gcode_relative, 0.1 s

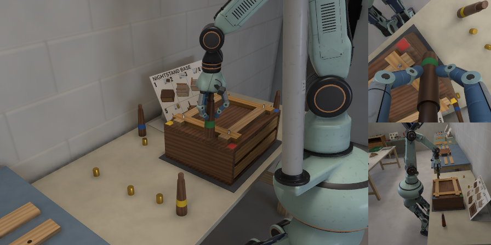R 229 217 287, -1 1 -100, 76 65 0, 24, tips 0 -20 146, 16 9 146, -18 10 146. Base. Camera -499 819 752, 73 -50 -47, -57 -82 -1

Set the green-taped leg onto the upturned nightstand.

G91 G1 X16.5 Y-17.1 Z1.5 A0.0 B-0.2 C6.8 S8.8
